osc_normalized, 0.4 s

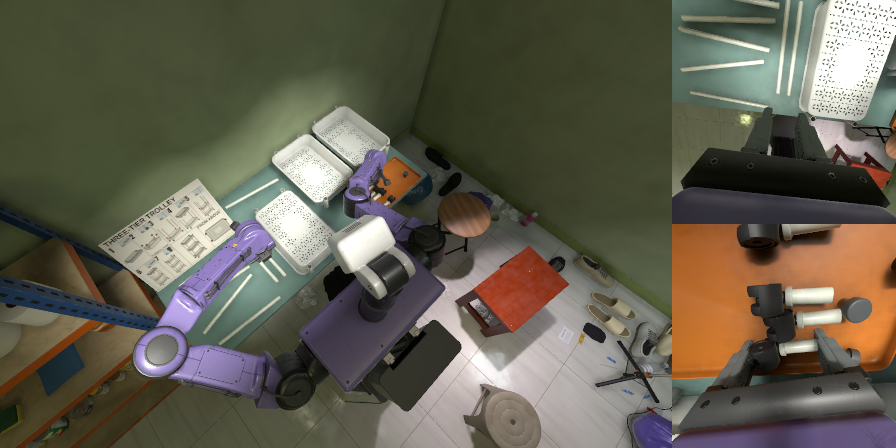R 496 -511 16, 0 0 -100, -13 99 0, 80. L 441 101 304, 16 0 -99, -4 -100 -1, 33. Base. Camera 1 140 1259, 34 -28 -90, -68 -74 -2

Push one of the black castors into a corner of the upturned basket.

[0.001, -0.034, 0.008, 0.000, 0.000, 0.000, -0.49, 0.000, 0.000, 0.000, 0.000, 0.000, 0.000, 0.29, 0.000, 0.000, 0.000]
